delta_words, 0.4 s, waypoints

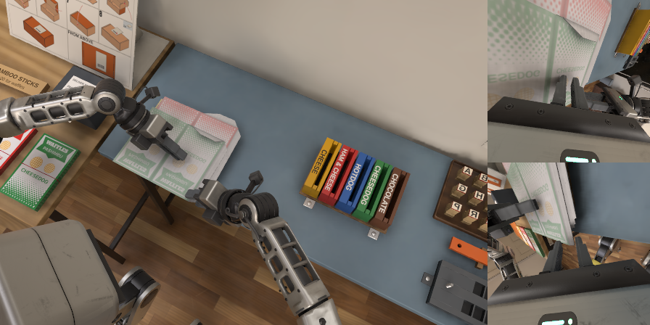R -111 865 300, -65 67 35, 59 74 -32, 26. L -156 862 410, 62 72 -30, 64 -69 -35, 10. Base. Camera 906, 0 91 41, 100 0 0

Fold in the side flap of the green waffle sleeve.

R left 8 up 3 away 5 tipaway 0 L left 1 down 19 near 1 tipleft 2 open 2 B500500500
